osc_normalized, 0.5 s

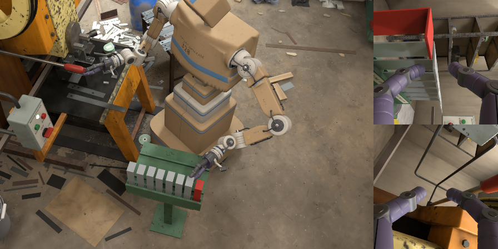R 535 -320 224, 98 -19 5, 4 46 89, 25, tips 0 -21 146, 0 21 146. L 535 437 174, 100 4 -6, 6 -1 100, 29, tips 0 24 146, 0 -21 146. Base. Camera 1111 885 1655, -42 -37 -83, -71 70 5

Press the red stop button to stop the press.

[0.000, 0.000, 0.000, 0.000, 0.000, 0.000, 0.82, 0.000, 0.039, 0.000, 0.000, -0.035, 0.000, -0.469, -0.022, 0.148, 0.000, 0.000, 0.000, 0.43, 0.000, 0.000, 0.000, 0.000, 0.028, -0.001, 0.000, 0.000, 0.000]
